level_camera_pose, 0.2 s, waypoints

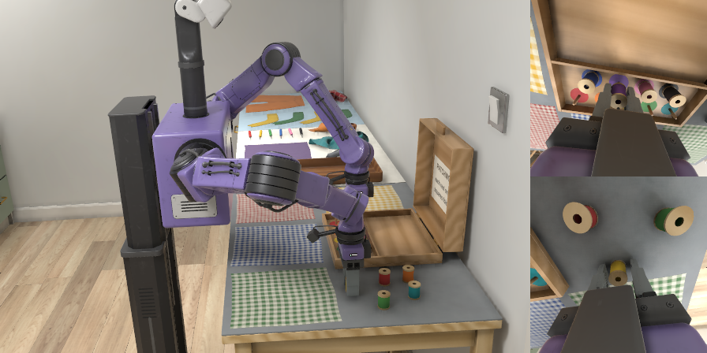R 170 745 1255, 1 100 0, 1 0 -100, 42. L 225 709 1544, 0 100 0, 1 0 -100, 27. Base. Camera 762, -2 34 94, 100 5 0
R542686564501600500501500400042 L556677636500600500501500400027 B500500500

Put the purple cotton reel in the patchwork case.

L556679636500600500501500400022
